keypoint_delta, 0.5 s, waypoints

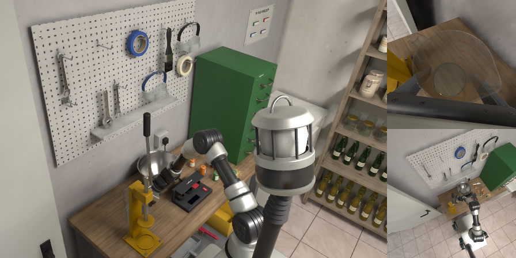R -192 1270 1151, -62 77 -11, -18 0 98, 114. Camera 1319, 5 55 83, 100 -9 0

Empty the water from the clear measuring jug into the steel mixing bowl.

R500476500499501504501500495
